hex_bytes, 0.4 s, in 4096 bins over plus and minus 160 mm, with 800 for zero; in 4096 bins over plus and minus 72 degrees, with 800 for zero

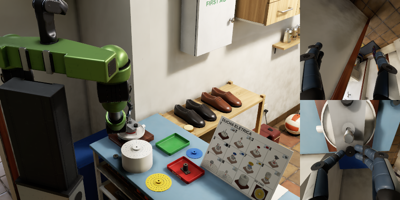R -174 1127 1802, -1 100 -2, -72 -2 -69, 24, tips 0 -21 145, 12 19 146, -12 20 146. L -855 1017 1924, -21 88 43, -37 33 -87, 126, tips 0 75 145, 12 -74 147, -12 -74 147. Base. Camera 2129, -1 49 87, 100 2 0

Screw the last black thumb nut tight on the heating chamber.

7F77F780080B8055C7DC080081B80E8007C18008007E180E8038017FA800800800000800800800800800800800800800800800800
